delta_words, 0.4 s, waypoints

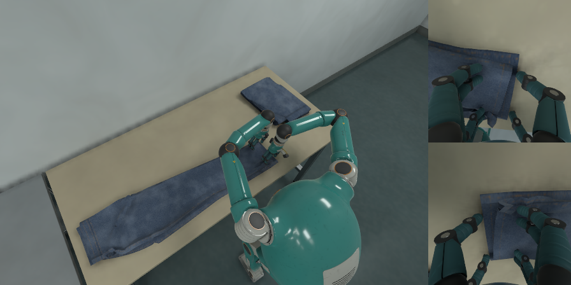R 347 1169 685, -7 100 -5, -81 -9 -58, 59, tips 0 -39 146, 12 38 147, -12 37 146. L 281 1170 778, -5 100 -4, 81 6 58, 59, tips 0 38 145, 12 -38 146, -12 -38 147. Base. Camera 1195, 2 83 56, 100 -3 0

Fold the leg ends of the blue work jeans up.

R left 1 down 10 away 1 tipaway 0 open 1t500500500i500500500m500500500 L right 1 down 9 near 1 close 1t500500500i500500501m500500500 B500500500
